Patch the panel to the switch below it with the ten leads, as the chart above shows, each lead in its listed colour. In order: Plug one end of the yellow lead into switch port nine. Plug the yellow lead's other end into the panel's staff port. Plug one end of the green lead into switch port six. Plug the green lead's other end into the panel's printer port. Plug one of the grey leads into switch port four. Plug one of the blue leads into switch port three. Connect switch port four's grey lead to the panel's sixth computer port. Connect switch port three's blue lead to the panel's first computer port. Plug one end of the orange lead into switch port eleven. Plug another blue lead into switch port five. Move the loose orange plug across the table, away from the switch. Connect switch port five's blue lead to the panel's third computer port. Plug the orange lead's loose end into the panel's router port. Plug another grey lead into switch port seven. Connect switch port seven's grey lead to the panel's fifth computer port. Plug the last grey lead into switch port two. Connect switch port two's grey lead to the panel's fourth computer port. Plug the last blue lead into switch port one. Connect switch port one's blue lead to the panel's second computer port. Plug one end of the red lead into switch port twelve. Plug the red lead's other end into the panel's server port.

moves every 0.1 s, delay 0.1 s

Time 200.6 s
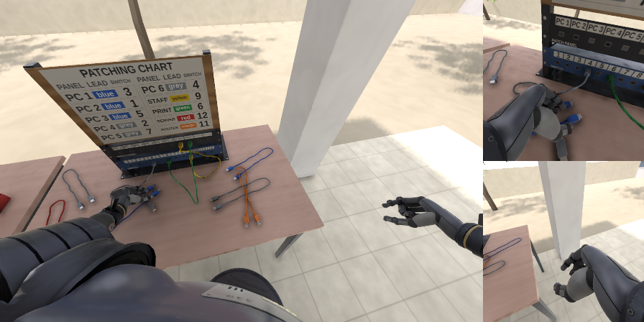C549 R611615301442577528543500590016t515525624i515569626m506543574r490540566l478539560e608610195 L397655337547572552574500433018t515476624i515431625m506456574r490459566l479461560e394599217 E518550

L486498513
L493498507
hold
hold
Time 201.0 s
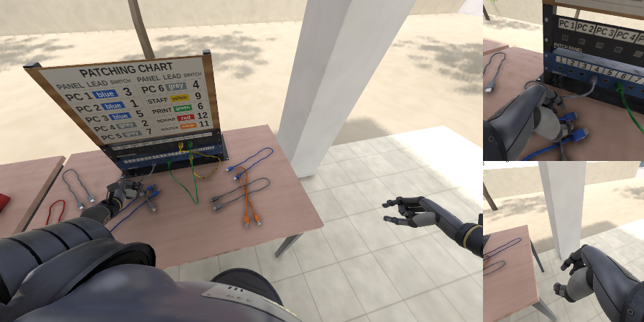C549 R611615301442577528543500590016t515525624i515569626m506543574r490540566l478539560e608610195 L392655341546572552574500433018t515476624i515431625m506456574r490459566l479461560e388597223 E518550

hold
hold
L501503505500499500500
L503507510
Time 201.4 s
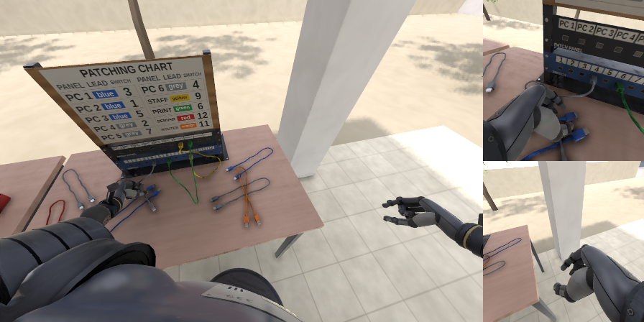C549 R611615301442577528543500590016t515525624i515569626m506543574r490540566l478539560e608610195 L392655341546572552575500433018t515476624i515431625m506456574r490459566l479461560e389597223 E518550

L503511508500499500500
L502513503
L501509501500499500500
hold
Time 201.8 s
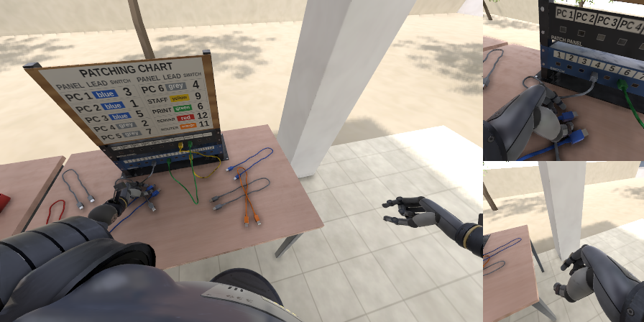C549 R611615301442577528543500590016t515525624i515569626m506543574r490540566l478539560e608610195 L393659344546572553576500435018t515476624i515431625m506456574r490459566l479461560e391602226 E518550

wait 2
Lt500497500i500504500
Lt500496500
Li500505500
Lt500496500i500505500
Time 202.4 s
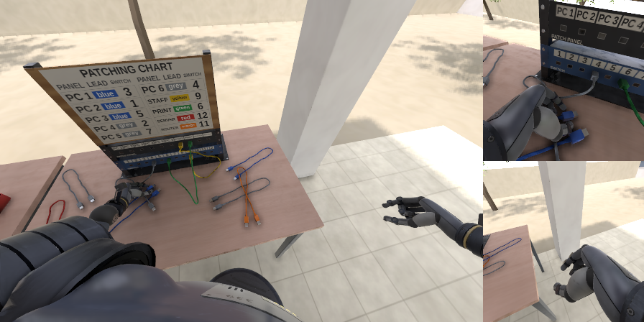C549 R611615301442577528543500590016t515525624i515569626m506543574r490540566l478539560e608610195 L393660344545572553576500435014t515474624i515433625m506456574r490459566l479461560e392603226 E518550

Li500505500
Lt500497500i501505500
Lt500497500i501505500
Lt500497500i501505500
